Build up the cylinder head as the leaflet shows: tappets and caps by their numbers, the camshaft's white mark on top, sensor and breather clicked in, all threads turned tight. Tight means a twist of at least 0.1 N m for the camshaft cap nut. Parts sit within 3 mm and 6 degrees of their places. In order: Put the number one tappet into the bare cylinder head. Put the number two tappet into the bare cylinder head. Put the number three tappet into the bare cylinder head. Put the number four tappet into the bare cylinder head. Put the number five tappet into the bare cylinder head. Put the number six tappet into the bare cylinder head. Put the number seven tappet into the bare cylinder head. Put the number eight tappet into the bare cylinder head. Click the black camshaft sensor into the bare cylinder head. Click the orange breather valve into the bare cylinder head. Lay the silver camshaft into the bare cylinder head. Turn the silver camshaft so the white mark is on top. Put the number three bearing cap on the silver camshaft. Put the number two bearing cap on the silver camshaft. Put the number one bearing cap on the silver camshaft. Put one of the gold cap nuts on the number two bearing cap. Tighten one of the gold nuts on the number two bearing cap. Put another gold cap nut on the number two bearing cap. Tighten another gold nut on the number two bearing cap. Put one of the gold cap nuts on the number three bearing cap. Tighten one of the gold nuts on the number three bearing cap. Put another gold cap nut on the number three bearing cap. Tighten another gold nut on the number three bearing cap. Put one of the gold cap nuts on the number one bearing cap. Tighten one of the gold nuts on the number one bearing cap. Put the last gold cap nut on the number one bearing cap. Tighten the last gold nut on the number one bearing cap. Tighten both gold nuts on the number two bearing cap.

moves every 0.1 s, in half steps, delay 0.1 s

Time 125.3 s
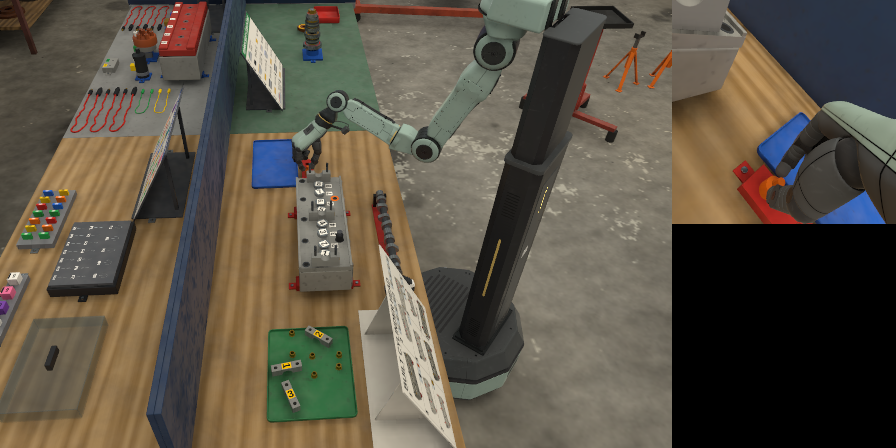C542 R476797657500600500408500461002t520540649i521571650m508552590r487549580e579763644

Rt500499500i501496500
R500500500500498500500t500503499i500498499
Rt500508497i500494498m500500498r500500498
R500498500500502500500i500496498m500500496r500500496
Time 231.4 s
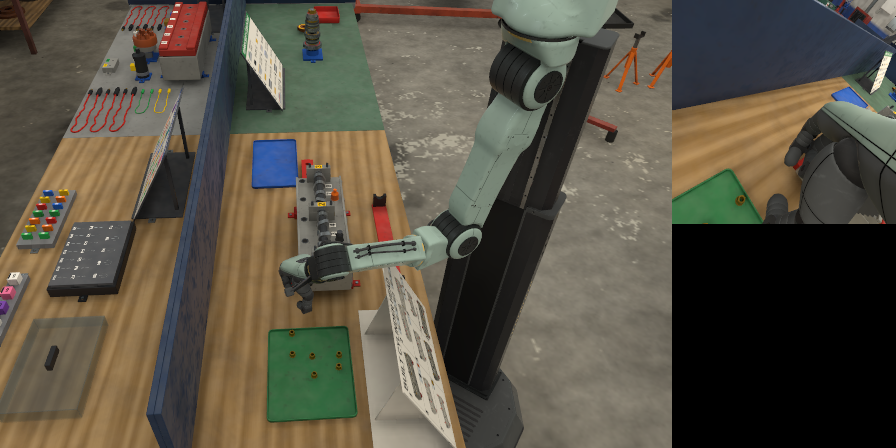C542 R475770477496600498452500588023t522525629i523580631m508553590r486548579e573727496

R508542459502552493500t500507500
R523556464500552496500t500506500i500498500
R535568468499552496500t500502500
R545578472499552498500t500502500
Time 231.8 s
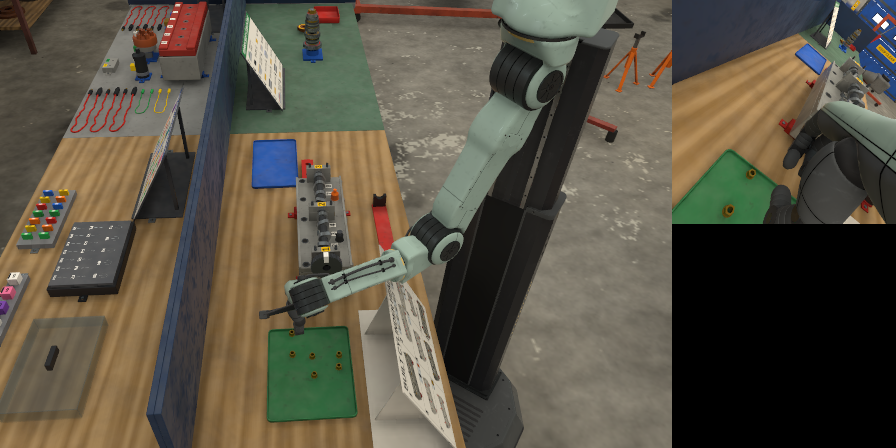C542 R478781468500600500490500600011t522534629i523576631m508553590r486548579e559721485

R552584474500552500500t500502500
R547574478500544500500t500500499i500498499m500500499
R537556484498532501500t501503498i501496498m500500497r500500498
R522534491498520501500t501500500i500499500m499500500r500500501
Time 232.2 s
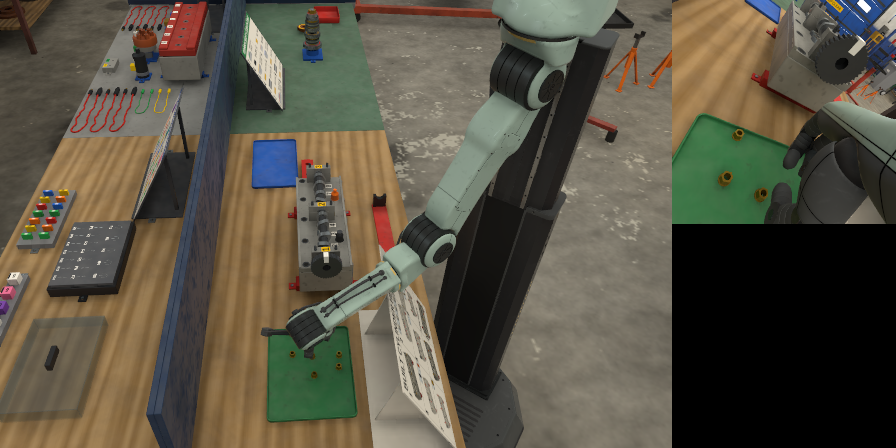C542 R489798463500600501526499597010t522535628i524575630m508553589r486548579e553717479

R510514498t500503500i500498500m499500500r500500499
Rt500501501i500502501m500500502r500500501
Rr500500501
hold
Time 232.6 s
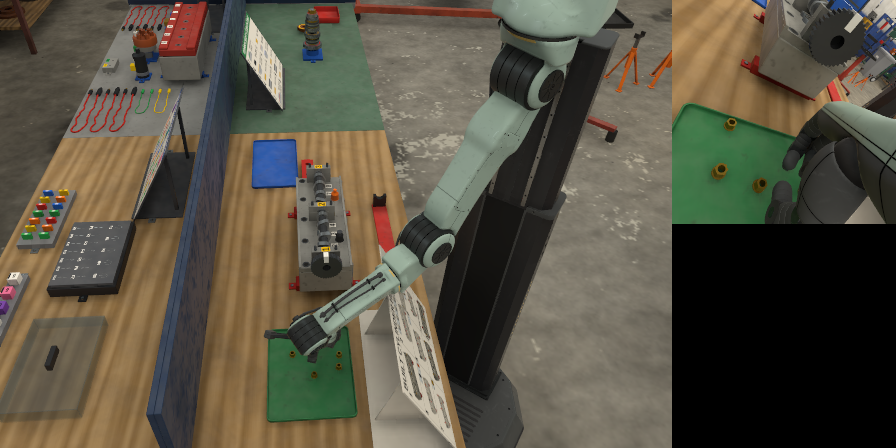C542 R491801463500600501531500595007t522537628i524574630m508552589r486548579e552716478

R493510498
R484528497500502500500
R482538498
R489538500
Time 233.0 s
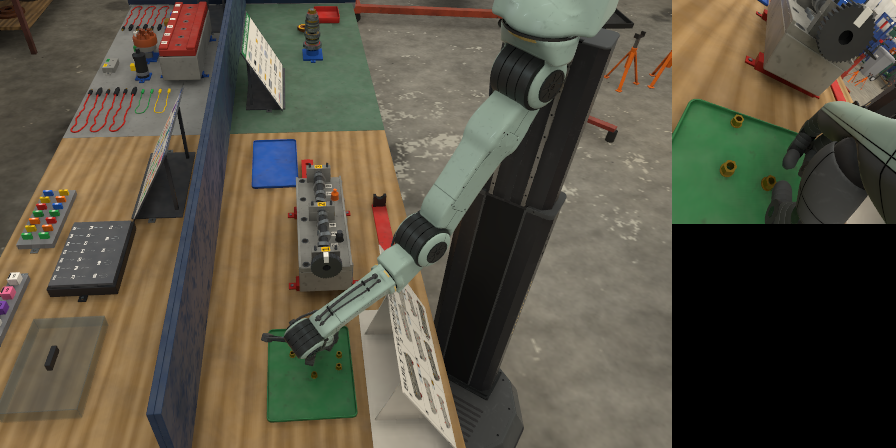C542 R489805462500600501532500595007t522537629i524575630m508553590r486548580e549713476

R496528500
R500512500
hold
hold
